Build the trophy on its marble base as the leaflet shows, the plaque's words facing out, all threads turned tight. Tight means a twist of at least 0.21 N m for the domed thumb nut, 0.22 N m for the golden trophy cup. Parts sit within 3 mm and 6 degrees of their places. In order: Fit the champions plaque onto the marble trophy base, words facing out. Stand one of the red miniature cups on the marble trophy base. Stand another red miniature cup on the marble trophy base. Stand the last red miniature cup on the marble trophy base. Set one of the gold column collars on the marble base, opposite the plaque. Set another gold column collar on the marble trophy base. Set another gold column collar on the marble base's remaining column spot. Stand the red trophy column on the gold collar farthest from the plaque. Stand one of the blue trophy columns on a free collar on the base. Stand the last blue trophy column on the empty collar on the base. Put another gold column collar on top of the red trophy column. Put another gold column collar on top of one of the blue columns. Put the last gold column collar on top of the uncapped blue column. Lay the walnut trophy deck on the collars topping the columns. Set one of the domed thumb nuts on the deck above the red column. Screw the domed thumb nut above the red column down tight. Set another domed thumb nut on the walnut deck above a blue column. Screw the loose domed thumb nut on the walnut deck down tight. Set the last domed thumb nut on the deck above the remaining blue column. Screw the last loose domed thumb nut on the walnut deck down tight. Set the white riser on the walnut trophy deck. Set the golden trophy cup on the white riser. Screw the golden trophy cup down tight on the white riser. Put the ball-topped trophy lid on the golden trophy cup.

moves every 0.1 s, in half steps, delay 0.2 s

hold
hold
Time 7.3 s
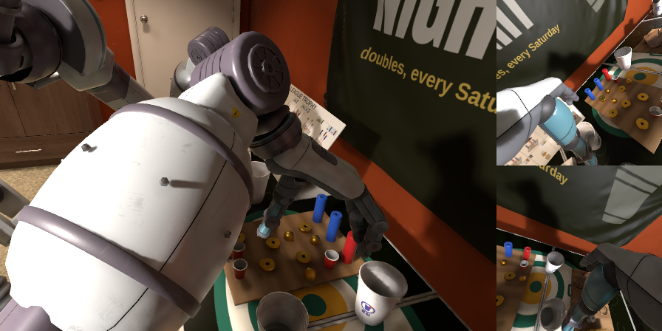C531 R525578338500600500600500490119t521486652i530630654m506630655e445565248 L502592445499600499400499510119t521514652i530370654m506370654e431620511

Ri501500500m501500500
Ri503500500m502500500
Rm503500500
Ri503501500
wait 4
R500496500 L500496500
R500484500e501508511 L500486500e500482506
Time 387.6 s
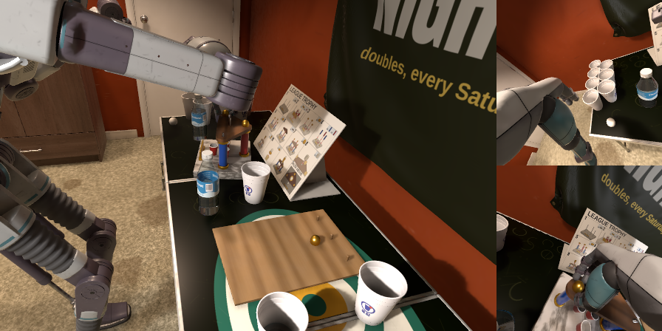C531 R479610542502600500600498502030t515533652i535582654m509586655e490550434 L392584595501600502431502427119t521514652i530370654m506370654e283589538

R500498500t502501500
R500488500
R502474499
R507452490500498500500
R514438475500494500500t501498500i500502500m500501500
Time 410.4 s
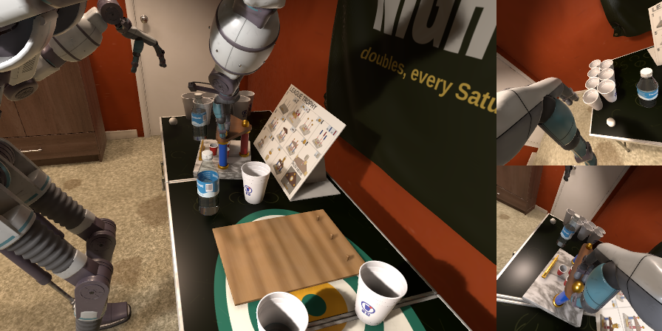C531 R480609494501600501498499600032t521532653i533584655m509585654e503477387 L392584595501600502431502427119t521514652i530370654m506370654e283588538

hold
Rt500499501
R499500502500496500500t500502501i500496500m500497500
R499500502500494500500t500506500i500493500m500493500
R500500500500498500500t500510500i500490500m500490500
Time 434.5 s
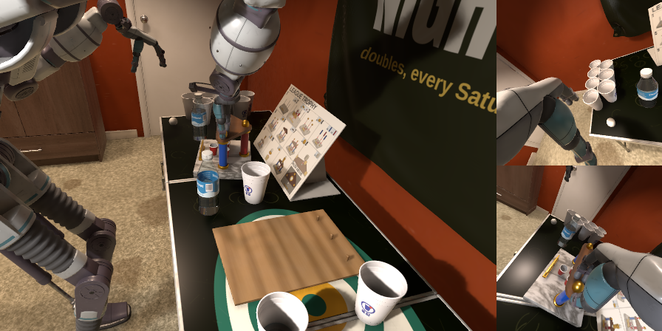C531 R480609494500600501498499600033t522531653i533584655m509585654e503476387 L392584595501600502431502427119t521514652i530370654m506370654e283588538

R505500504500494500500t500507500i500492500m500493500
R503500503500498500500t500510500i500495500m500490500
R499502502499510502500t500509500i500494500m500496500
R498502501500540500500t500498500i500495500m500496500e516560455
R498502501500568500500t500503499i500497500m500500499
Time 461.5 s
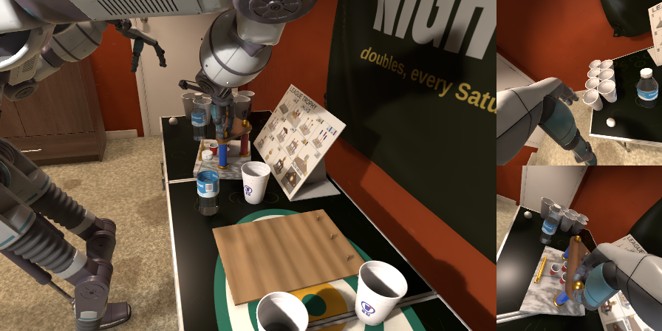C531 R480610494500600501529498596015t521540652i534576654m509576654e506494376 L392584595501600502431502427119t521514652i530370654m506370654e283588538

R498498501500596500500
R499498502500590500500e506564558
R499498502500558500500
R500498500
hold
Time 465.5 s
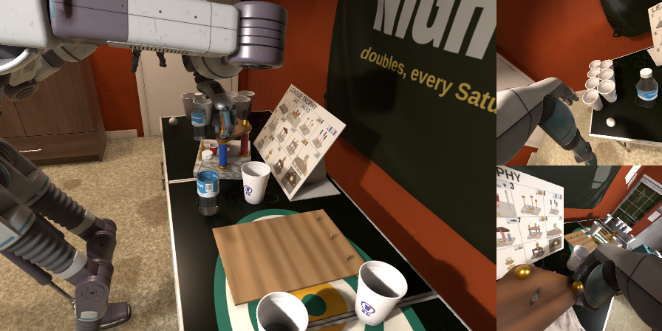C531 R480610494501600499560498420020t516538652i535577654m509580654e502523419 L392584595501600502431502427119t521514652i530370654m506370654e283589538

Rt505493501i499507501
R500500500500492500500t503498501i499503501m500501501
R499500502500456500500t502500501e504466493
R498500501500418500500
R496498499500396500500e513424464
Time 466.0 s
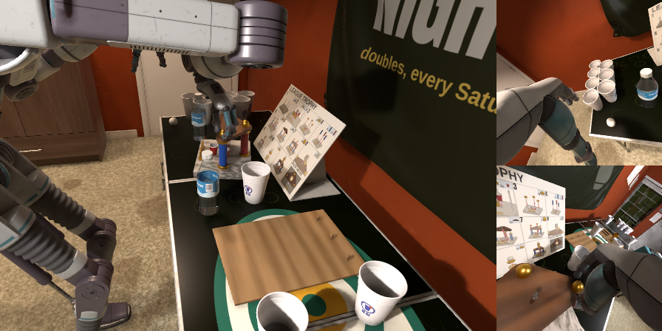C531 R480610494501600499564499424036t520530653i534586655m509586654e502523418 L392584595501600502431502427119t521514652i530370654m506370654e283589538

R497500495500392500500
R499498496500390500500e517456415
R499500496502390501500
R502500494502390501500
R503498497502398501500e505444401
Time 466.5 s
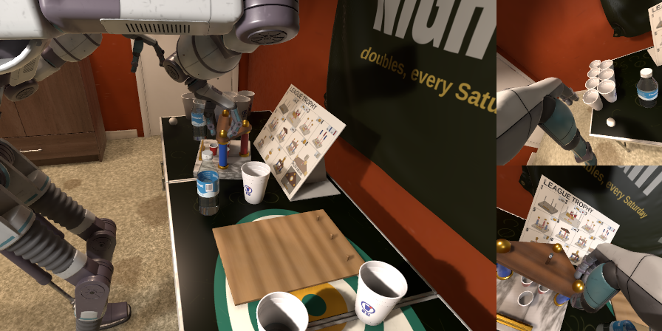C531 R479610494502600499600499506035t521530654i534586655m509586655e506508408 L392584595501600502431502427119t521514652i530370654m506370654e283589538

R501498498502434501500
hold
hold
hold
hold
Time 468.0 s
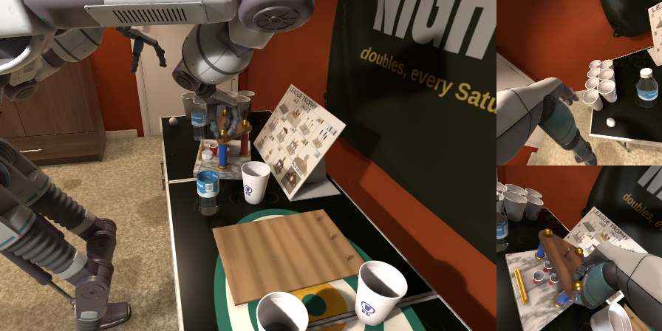C531 R480610494501600501580498560020t521537654i534578655m509578655e507499389 L392584595501600502431502427119t521514652i530370654m506370654e283589538

Rt503528490
Ri498486495m500487494
Rt503528489
Rt503522492i498488496m500490496
Rt503520493i498490497m499491497
R500500500500504500500t503524491i497487496m499489496
R500500500500534500500t503520493i497489497m500491497e500520529
R500500500500560500500e499536552
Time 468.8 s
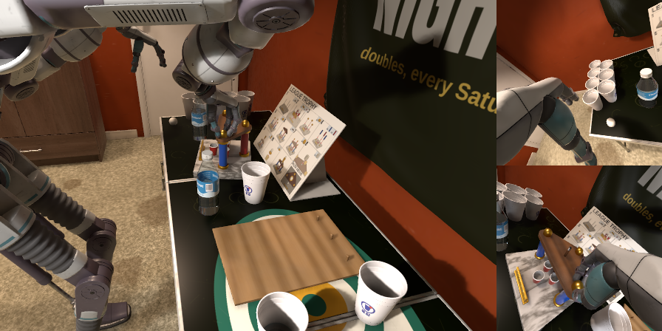C531 R480610494501600501580498560016t521540653i534577654m508576654e507499389 L392584595501600502431502427119t521514652i530370654m506370654e283589538

R500500500500548500500t504523492i498488496m500489495
R500500500t506527490i498487495m499487494
R501500498498504499500t508530489i497486495m499486493
Rt509530489m499486494
Rt509529489
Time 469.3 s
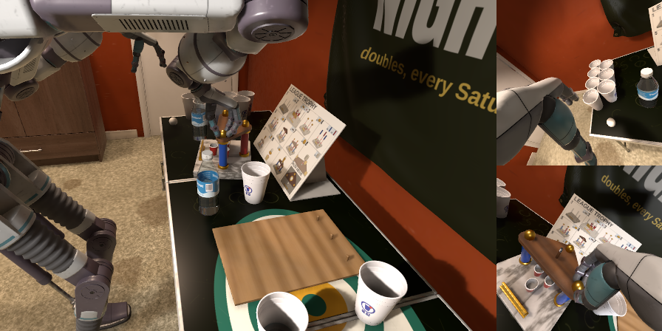C531 R480610494501600501594499533015t518540652i535576654m509577654e507504396 L392584595501600502431502427119t521514652i530370654m506370654e283589538

R502498499500506500500
R501500498500532500500e498516527
R501500498500554500500
R500500500498544499500
R501500498498520499500t512528490i497486495
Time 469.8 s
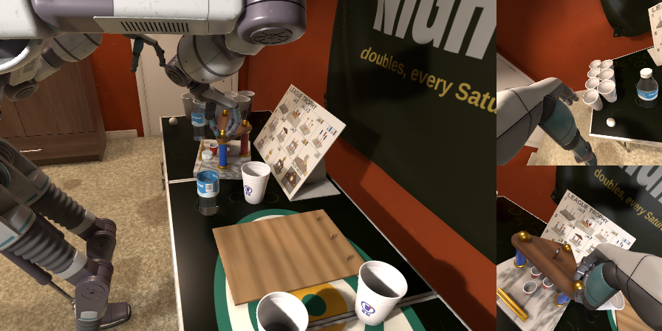C531 R480610494501600501598499519014t517541652i534576654m508576654e507506398 L392584595501600502431502427119t521514652i530370654m506370654e283589538

hold
Rt515528489
R501500496500506500500
R501500498500524500500e498510520
R501500498500542500500
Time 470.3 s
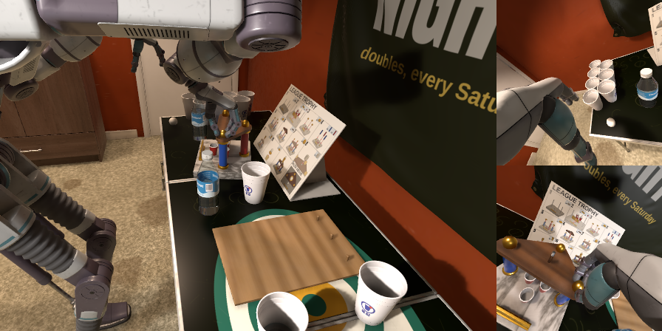C531 R480610494502600500600498506013t516542652i535575654m509577654e506510403 L392584595501600502431502427119t521514652i530370654m506370654e283589538

R501498498498534499500t516528489i496486495m499484493
R501500496498516501500
hold
R500500494500504500500t518528489
hold
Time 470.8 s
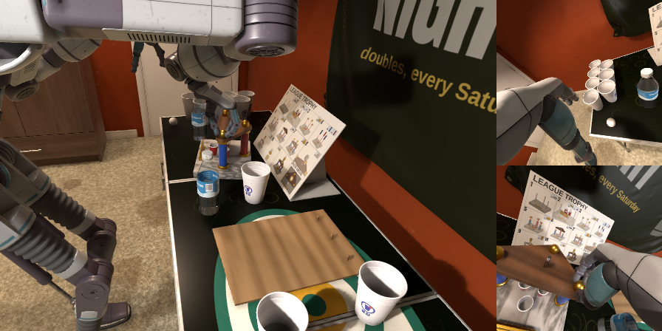C531 R480610495501600500599499486013t515542652i535574654m508579654e506513407 L392584595501600502431502427119t521514652i530370654m506370654e283589538

hold
R501500496500528500500t519528489i495487495m499482492e495516517
R499500498500548500500
R499500496499538502500t520529489
R499500496499518502500
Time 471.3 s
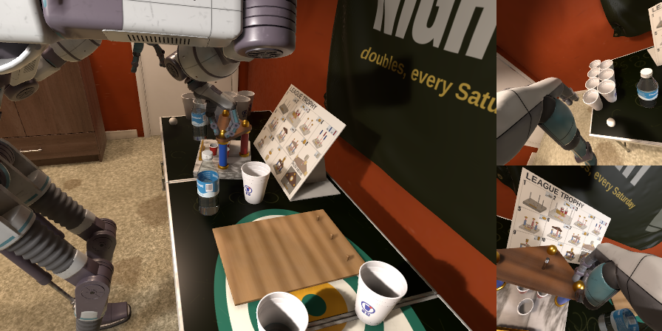C531 R480610495502600500597498476014t515542651i535574654m508580655e505515409 L392584595501600502431502427119t521514652i530370654m506370654e283589538

R497500491t499525490i497490496m500482493
Rt491518493i498491497m501482494
Rm501483494 E497500
E481500
Rt490516493i498490496 E453500
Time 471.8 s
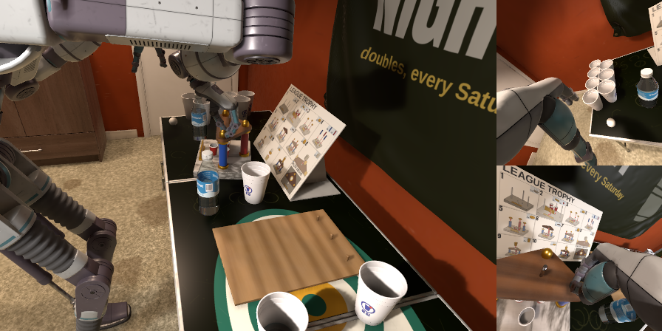C531 R481610496502600500594498465000t535554649i533570653m508579655e505518411 L392584595501600502431502427119t521514652i530370654m506370654e283589538

Rt490517493i498489496m499481493 E426500
E415500
E429500
Rt490518492i498489496m499480492
hold
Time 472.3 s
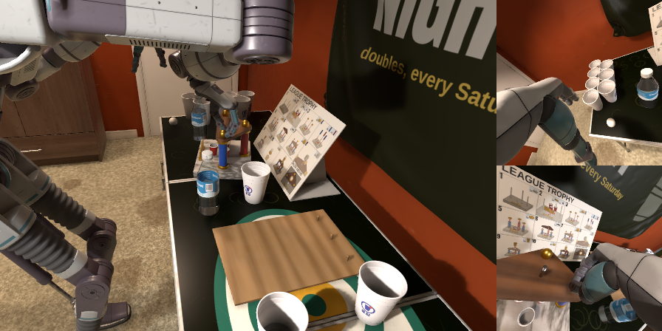C531 R481610496502600500593498464000t536554650i533570653m508579655e504518412 L392584595501600502431502427119t521514652i530370654m506370654e283589538

R491500489t490517492i498490496
Rt490518492i497490496m500480492
Rt490517492i497491496
Ri497490496
Rt490517491
Rt493514493i498492497m500482493
Rt493499499i499502500m500491496
Rt490481503i501514501m500503498
Rt489474504i501518502m500508499
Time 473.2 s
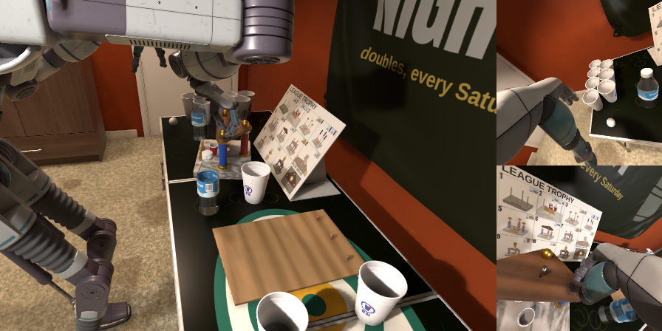C531 R481610496502600500593498465000t535553649i533569653m508578655e505518411 L392584595501600502431502427119t521514652i530370654m506370654e283589538

Rt487474504i501516501m500509500
Rt489485501i500508500m501507500
Rt495497500i500502500m500502500
Rt498502500i500499500
R502496500t501504500m500499500
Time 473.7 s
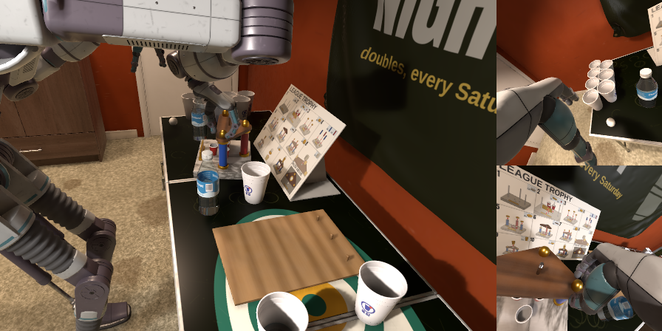C531 R479610494501600500593499464041t523526653i534589655m509587655e505518411 L392584594501600502431502428119t521514652i530370654m506370654e283589538

R500486498i500498499
R502476484t501498500i500503500m500504500e505478485
R510468459500502500500t500495500i500505500m500505500e508470461
R517468428e512470426
R523476395500504500500e511474396
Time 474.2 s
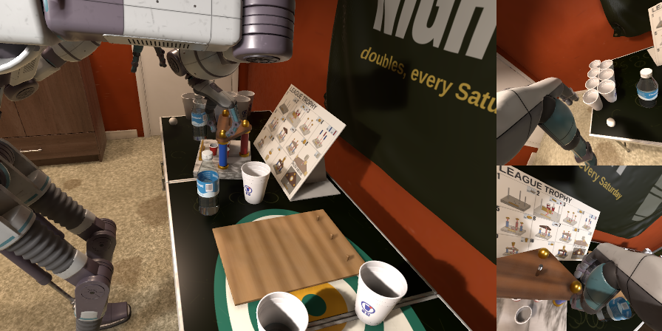C531 R480607493501600500593499464039t521528653i534587654m509588654e505516410 L392584595501600502431502427119t521514652i530370654m506370654e283589538

R527484375500506500500m500501500e509476374
R530488366e500476363
R530492366498504500500e491476358
R528490366498506500500e481474355
R528492366498506500500e471476354
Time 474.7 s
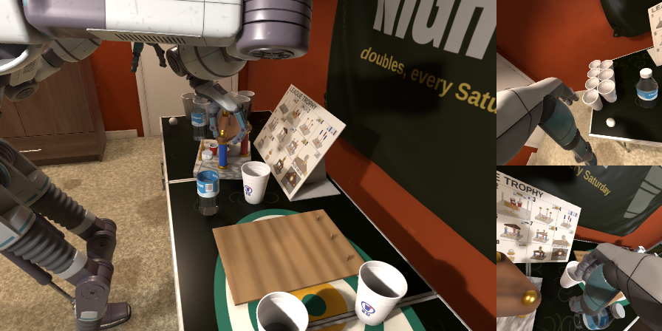C531 R486602466502600500592499461048t521523653i534592655m509592654e507509382 L392584594501600502431502428119t521514652i530370654m506370654e283589538

R528492366498506500500e460478351
R528490366498506500500e448478349
R530490366500506500500e431480344
R530490366500504500500e415486344
R528490366498504500500e404492347
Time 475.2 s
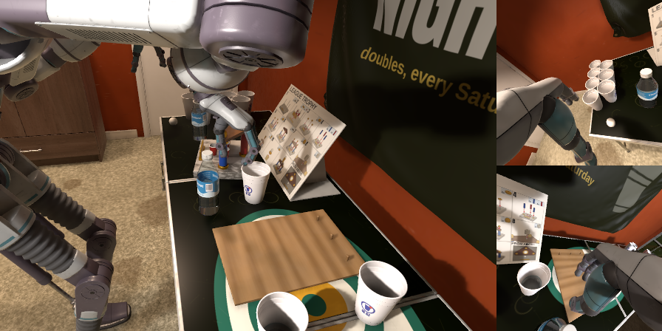C531 R494599431502600500590498457048t521523653i534592655m509592654e499503342 L392584595501600502431502428119t521514652i530370654m506370654e283589538

R528492366498506500500e393498356
R528494366500506500500e377506364
R529500368500506498500e370516375
R529510368500506498500e366526389
R529522370e363542406
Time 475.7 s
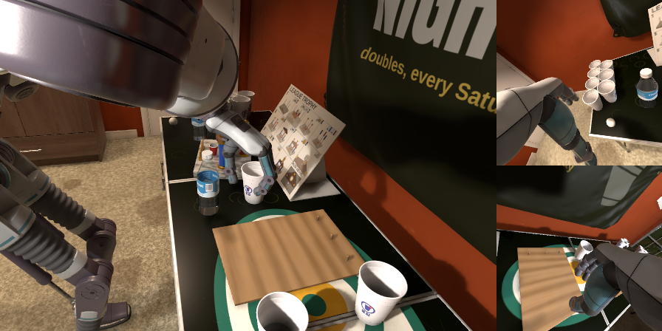C531 R501597396501600500588499453048t521523653i534592655m509592654e472501302 L392584595501600502431502427119t521514652i530370654m506370654e283589538

R529528372500504500500e361552418
R529534370500506500500
R529532368500506498500
R529532370500506498500
R529534370500506498500
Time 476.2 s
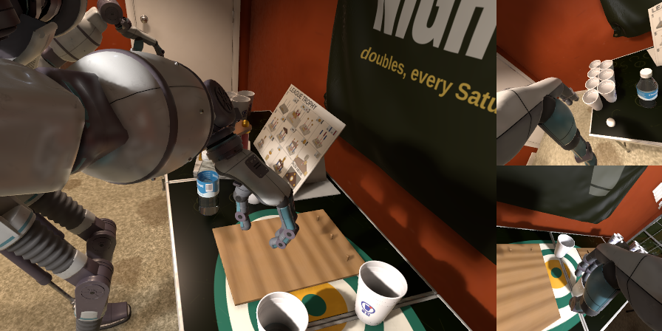C531 R509603362500600500586500449048t521523653i534592655m509592654e437511278 L392584595501600502431502427119t521514652i530370654m506370654e283589538

R529532370
R529532370498504498500e430512485
R529532370498506498500e444510488
R531534372500506498500e457506492
R529534372500506498500e467504495
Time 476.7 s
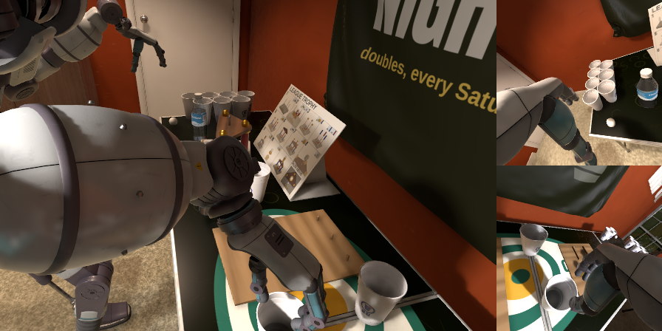C531 R516611327500600499584499445048t521523653i534592655m509592654e413515270 L392584595501600502431502427119t521514652i530370654m506370654e283589538

R531532372500506498500e477502496
R529536376500506498500e492500499
R526542385e506500501
R521550407500504498500e524496503
R516564440e543488506
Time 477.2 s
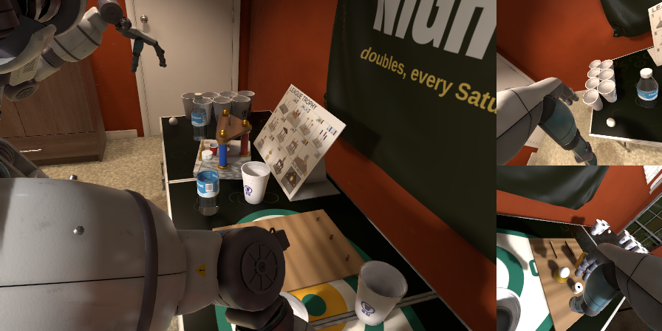C531 R524620294501600500581499441048t521523653i534592655m509592654e406516269 L392584595501600502431502427119t521514652i530370654m506370654e283589538

R511566473e555486508
R505556491
R502536502
R500516504
hold
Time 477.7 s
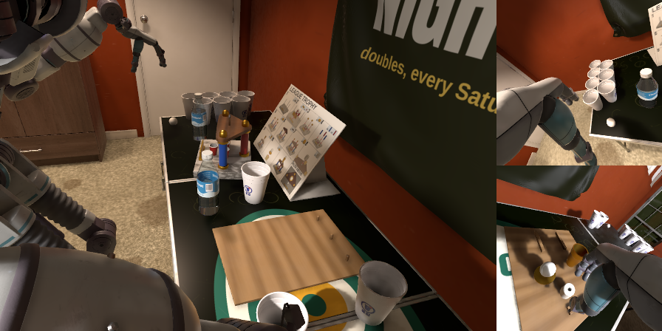C531 R527635279501600500580499440048t521523653i534592655m509592654e415514270 L392584595501600502431502427119t521514652i530370654m506370654e283589538

hold
hold
hold
hold
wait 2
R505516506
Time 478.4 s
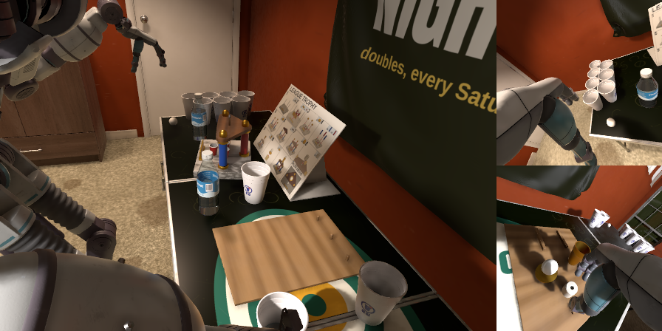C531 R527637280502600499580498440048t521523653i534592655m509592654e416514271 L392584595501600502431502427119t521514652i530370654m506370654e283589538

R509530511
R509538511
R505534506
R500522502
hold
